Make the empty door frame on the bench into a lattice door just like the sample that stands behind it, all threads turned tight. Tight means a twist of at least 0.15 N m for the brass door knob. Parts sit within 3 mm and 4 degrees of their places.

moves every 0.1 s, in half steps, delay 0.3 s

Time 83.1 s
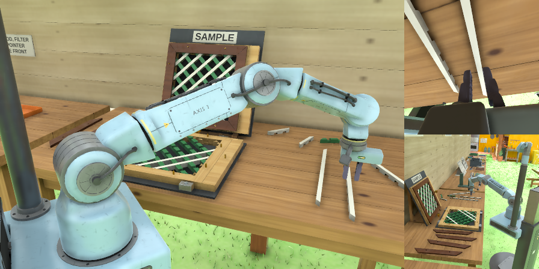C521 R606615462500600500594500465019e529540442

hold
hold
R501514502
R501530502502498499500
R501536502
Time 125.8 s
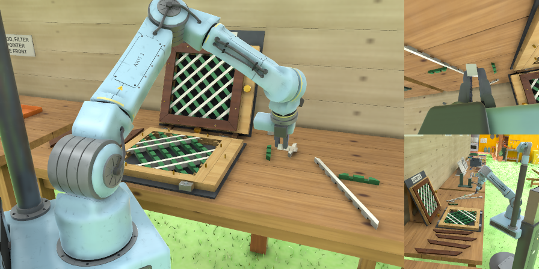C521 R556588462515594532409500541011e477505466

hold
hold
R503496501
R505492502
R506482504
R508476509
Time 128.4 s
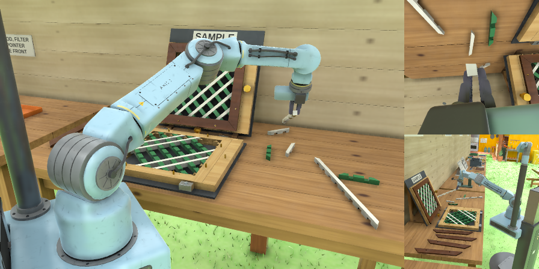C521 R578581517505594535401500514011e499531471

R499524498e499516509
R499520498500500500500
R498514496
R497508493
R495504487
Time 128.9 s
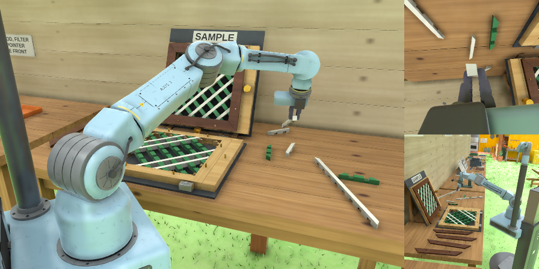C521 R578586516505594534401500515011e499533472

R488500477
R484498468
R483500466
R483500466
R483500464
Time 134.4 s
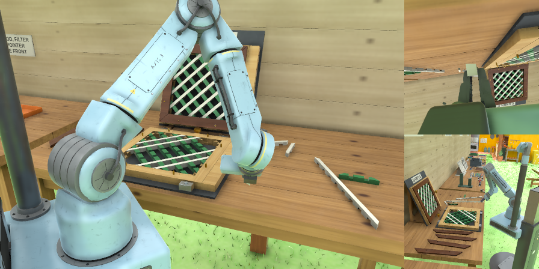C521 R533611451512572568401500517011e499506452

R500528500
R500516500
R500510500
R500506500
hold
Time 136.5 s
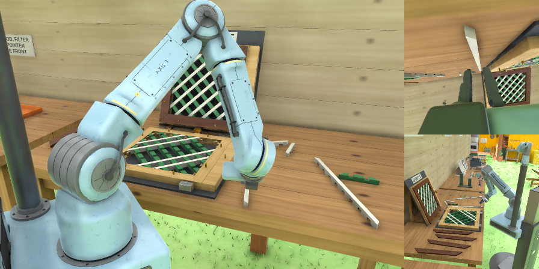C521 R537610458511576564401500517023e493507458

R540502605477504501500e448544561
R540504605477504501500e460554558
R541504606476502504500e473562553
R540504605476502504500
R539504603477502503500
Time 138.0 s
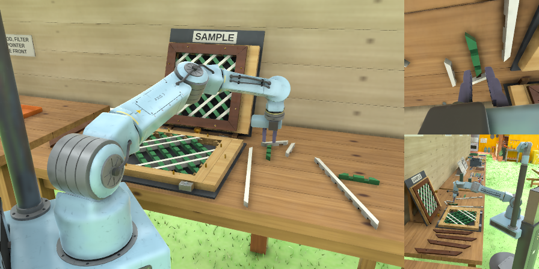C521 R563613528503599513402500522023e491550483

hold
hold
hold
R501514502
R502530504
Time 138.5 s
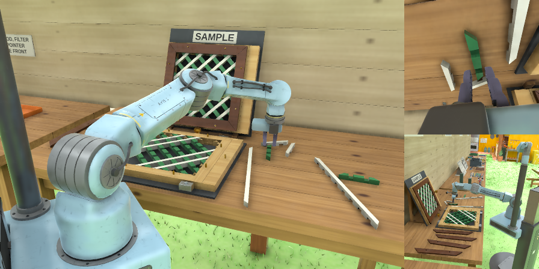C521 R564616529503599513402500522023e492553483

R501536502
R500528500
R496520502
R494514502502500499477
hold
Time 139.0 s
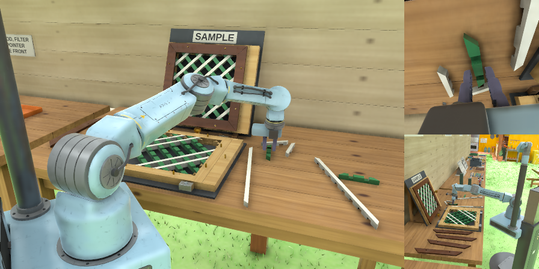C521 R564622529503599513402500522023e493556483

hold
hold
R499494498
R497466499
R488438498500498500500e480464504
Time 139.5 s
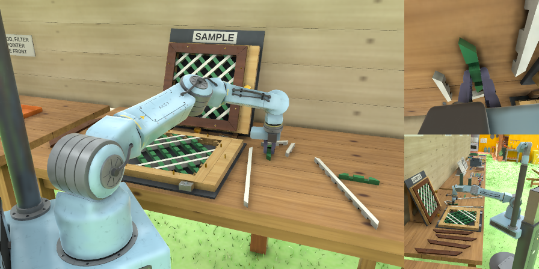C521 R563625529503599514402500522015e492557483

R455434491498492501500
R418450485498486501500
R394470482499484498500
R384488478498484501500
R381498477498482501500e391446509
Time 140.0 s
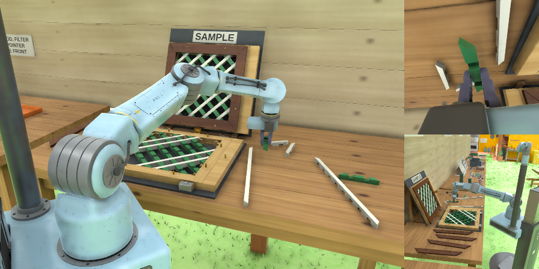C521 R554612528502599514401500517015e481544486

R379500476498482501500e392452502
R380502477498482501500e397454494
R380502477498482501500e401456488
R379500476498482501500
R380502477498482501500
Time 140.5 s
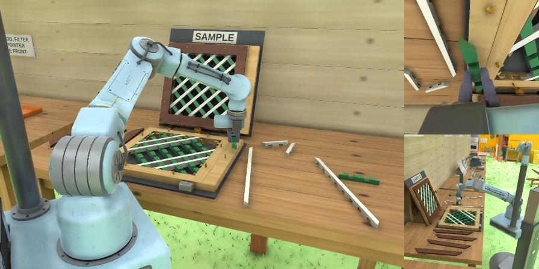C521 R526610522501599515400500502015e457531488

R380502477498482501500
R381502477500482500500
R381500477500482500500e411470464
R381500477498482501500e412476461
R380500477498482501500e416476455
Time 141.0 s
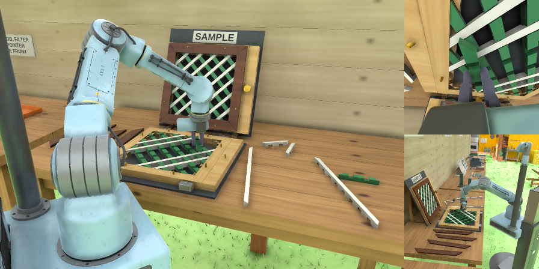C521 R494610516498599514401500486015e431520483

R383500476500482500500e421478451
R383500476500482500500e423480448
R384500478498482501500e427482446
R391502479498482501500e432488448
R405506482500486500500
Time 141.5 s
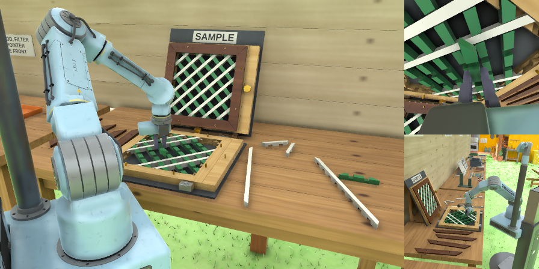C521 R458610509496599514405501467015e404511468

R434514487500490500500
R467522494
R491518499501498502500
R497510499
hold
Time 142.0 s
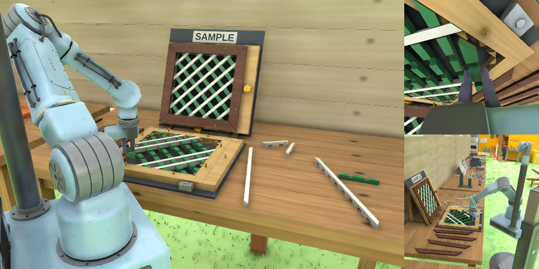C521 R437613505495599512410500457015e391511459

hold
hold
R501506502
R499514503501502502500
R499516503
R500512500
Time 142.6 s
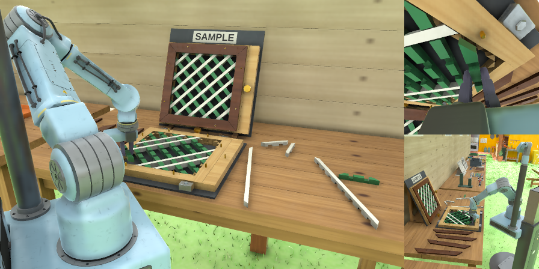C521 R437614505494599513410500457015e391511460

R497510499
R497510499
R499510498
R500512500
R500512500
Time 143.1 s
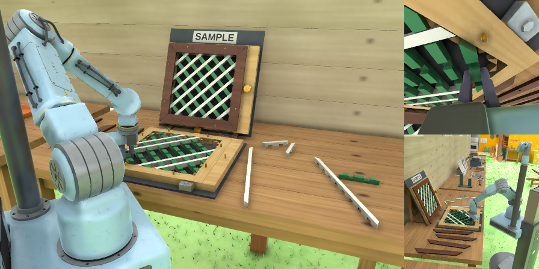C521 R437618506493599513410500457015e391513461

R500512500
R500508500
R500506500
hold
hold
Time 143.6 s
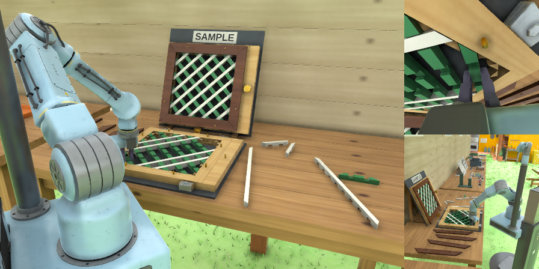C521 R436621505493599513410500457015e391515463

R500506500500500500510
hold
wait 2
R500498500
R503496501
R503486503
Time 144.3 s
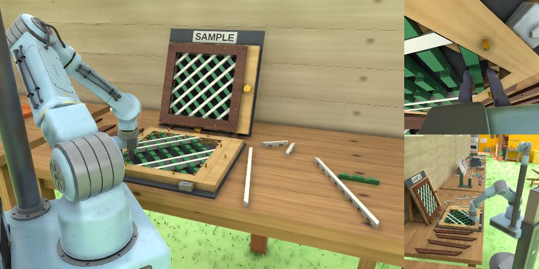C521 R437621505493599513410500457025e391516463

R503470501
R508456499500498500500
R521448498499498498500
R550454496496496495500
R587474491495490493500e548486521
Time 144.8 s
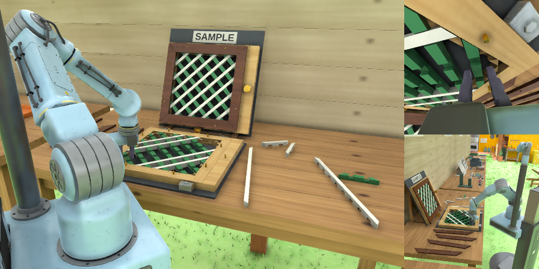C521 R437617506493599513410500457025e392513462

R616492486494488492500e565498540
R626498484494488492500e573502545
R621498483494486492500e577504543
R622500485493486490500e578506541
R622500485493488490500e578510536
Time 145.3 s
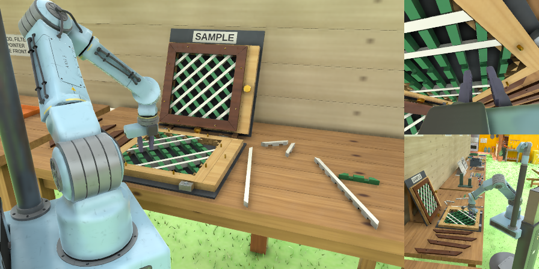C521 R458609503498600509413503450025e402507464

R622500485493488490500
R622500485493488490500
R622500485495488489500
R622500485495486489500
R620500486496486491500
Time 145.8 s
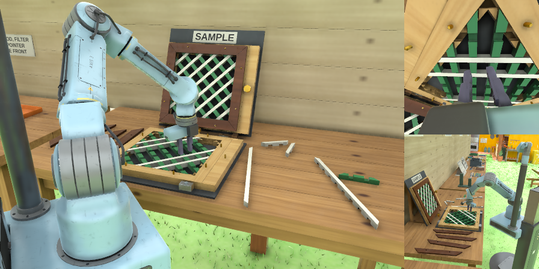C521 R494609498506600503421507439025e428510476

R622500485496488491500
R624500484497488488500e582526513
R620498486497488488500
R623498487497488488500
R623500487498488490500
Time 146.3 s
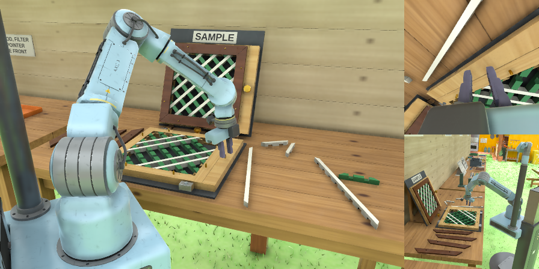C521 R525609494514599501429510430025e448513480

R622500485498486490500
R622498485497486488500
R621498488499488487500
R621498488499488487500e583540484
R625500486500486489500e586546478
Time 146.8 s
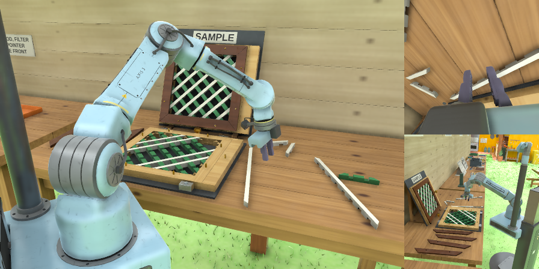C521 R558609490524597500440515422025e471521480

R623500489500486489500
R623498489501488487500
R621498488501488487500
R619498489502488488500
R609502491502488490500
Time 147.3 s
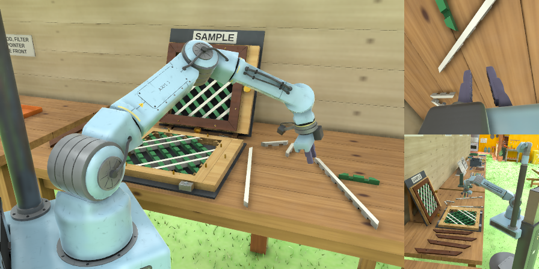C521 R594608486535594502453520414025e500535472

R594504491501490491500
R577508493501492491500
R553518497501494493500
R527528502
R509522505
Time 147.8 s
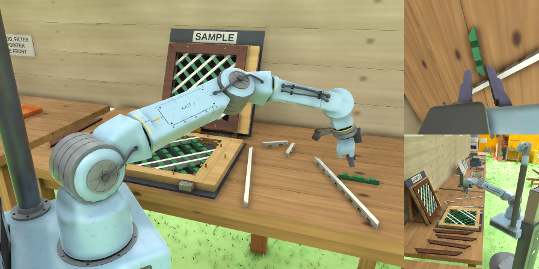C521 R621609482542591506463523410025e522552457

R503512503
hold
hold
hold
hold
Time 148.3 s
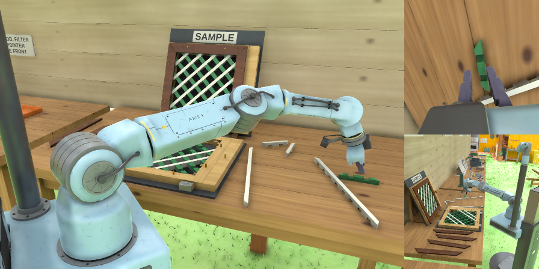C521 R625614482543590507465524410025e526558453

R496518502500498500500
R494532502
R496536502
R497530499
R498522496
R497514497502500499475
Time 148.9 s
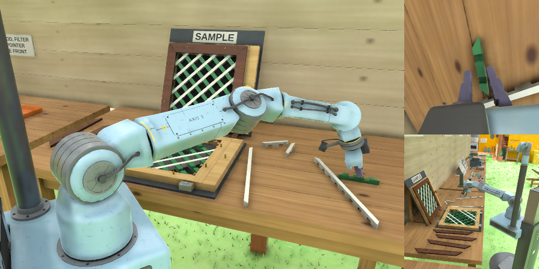C521 R624619483543590507466524409025e526560454

R498508496
R500502500500500500500
hold
hold
hold
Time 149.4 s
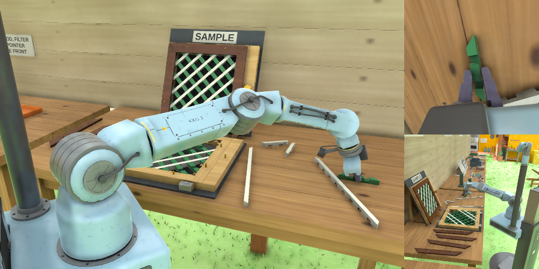C521 R624622482544590508466525409016e525560455

R500498500
R498470501
R489438505500502500500
R458428520498508501500
R424444537494514502500e423436570
R401468549493518503500e409454582
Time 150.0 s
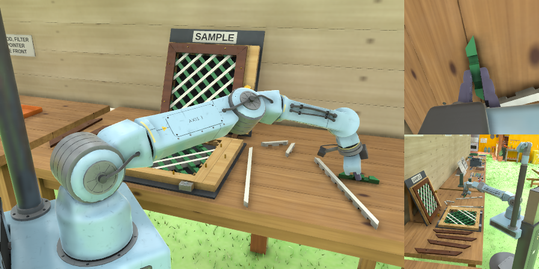C521 R624618482543590508465525409015e524556456

R394486552493520503500e401470579
R391498551493522505500e402484570
R390502553493522505500
R390502553493520505500
R389502551493520505500
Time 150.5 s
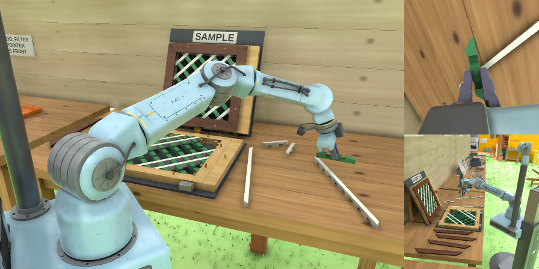C521 R601608493542591498452520414015e500544475

R389502551493522505500
R388504554493522505500
R390502553495520504500
R389502551495520504500
R389500551493522505500e427520522
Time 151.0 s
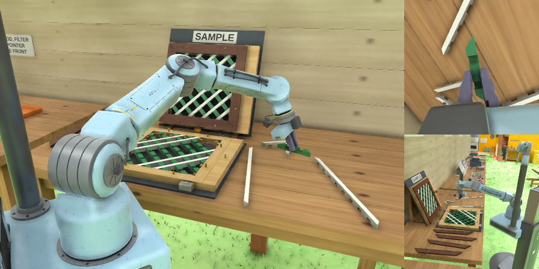C521 R572608507536592486436514425015e476544488

R390502553493522505500e434520517
R390502553496520506500e441518514
R388502554496520506500
R390502553496522506500
R390502553496522506500
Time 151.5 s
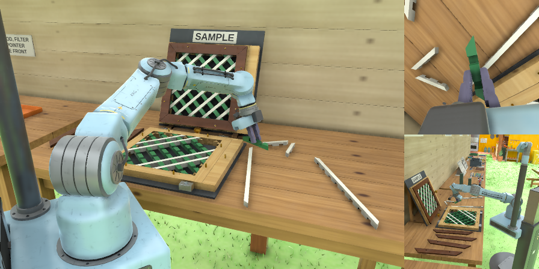C521 R545608520530592476423508436015e460546492

R401504549496518506500
R413510541498516505500
R442520527499510503500
R473526514499504503500
R493520505
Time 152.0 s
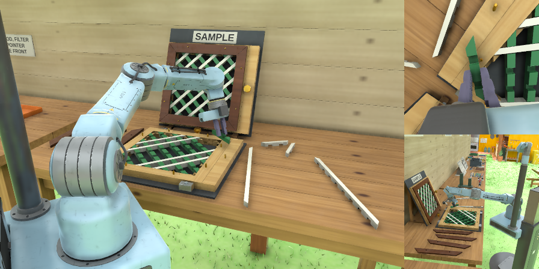C521 R514608535519593467412502453015e447551495

R498508501
R500502500
hold
hold
hold
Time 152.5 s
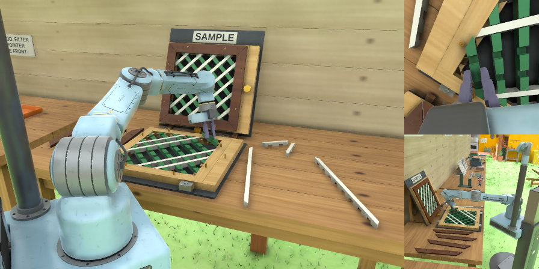C521 R508613538516593466410500456015e446554495

R498506501501504497500
R496512502
R496514502501502497500
R498512501
R500510500
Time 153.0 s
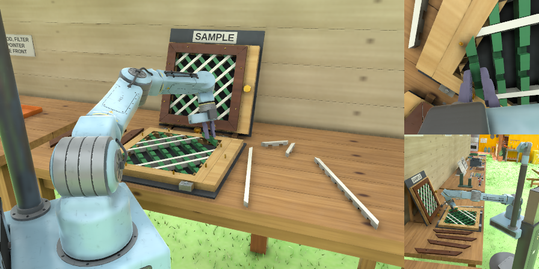C521 R508614538517593466409501458015e446555495

R503508501
R503510501
R500512500
R500514500
R500514500
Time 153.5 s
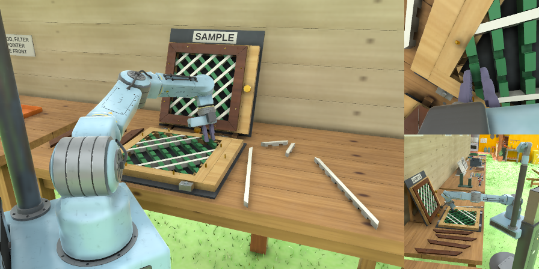C521 R508617539517593467409502458015e446556495

hold
hold
R500506500500502500510
R500506500500502500508
hold
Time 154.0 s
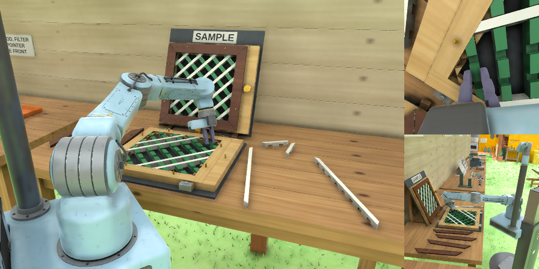C521 R508619539517593467409502458015e446558496

hold
R500498500
R503496501
R503488501
R503476501
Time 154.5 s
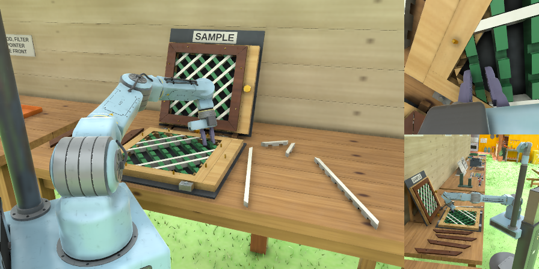C521 R508620539517593466409502459023e446558496

R505466496
R509458485503504501500
R521466463508512503496e490466496
R540482435514522507500e495462493
R551496415517530508500e503462492
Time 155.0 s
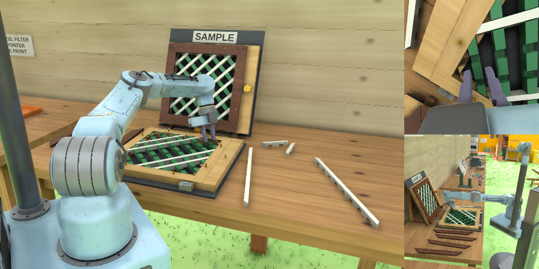C521 R509614538517593467409502459023e446553495

R555500409518532507500e511464491
R555502409519530505500e518468492
R557500409520532502500e527468491
R557500409520532502500e533472490
R557502410520532502500
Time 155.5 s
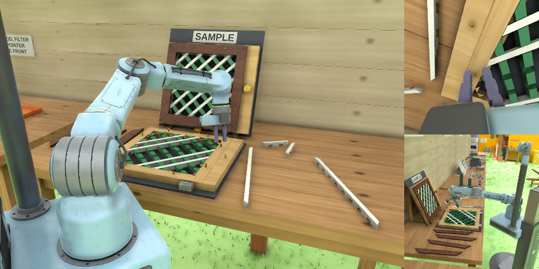C521 R521610519505597478402501482019e447544493

R555506416518530501500
R547512426515524500500
R534520447511518500500
R517528473506510499500
R506526493
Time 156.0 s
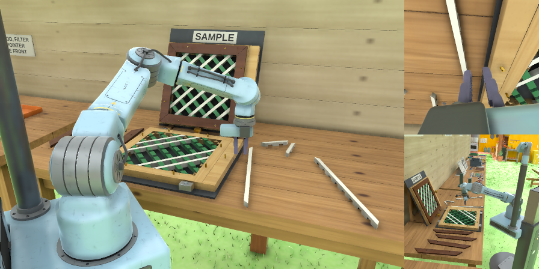C521 R536611495500600496401500510019e459537490

R500516500
hold
R500502500
hold
hold
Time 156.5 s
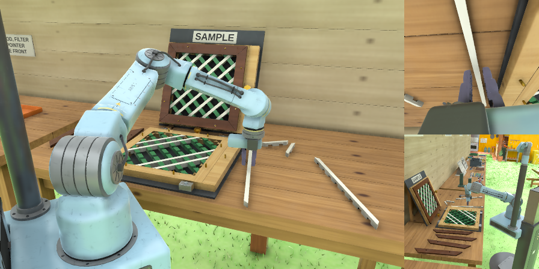C521 R539617489500600500401500517019e462539490

hold
R501512502
R502526506
R503532503
R501528502e501526506
R497520499
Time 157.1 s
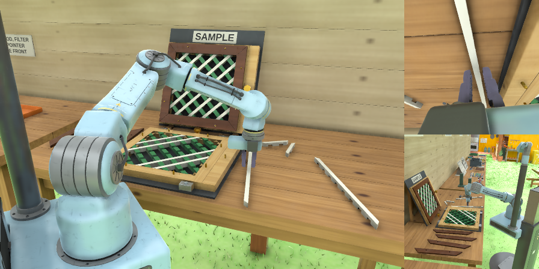C521 R539619490500600500401500517019e462540490

R494512502500500500481
R496506500
hold
hold
R500494500500498500500
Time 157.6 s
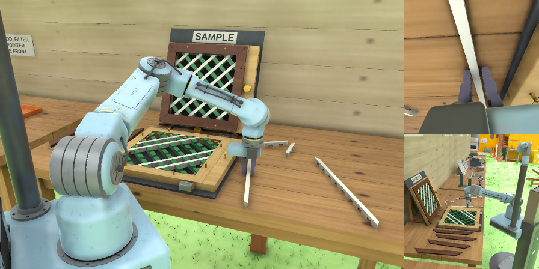C521 R539624490500600500401500517014e462545492

R496464502500496500500
R489434505500490500500
R469434513500470500500
R450454521500452500500
R438474524500446500500
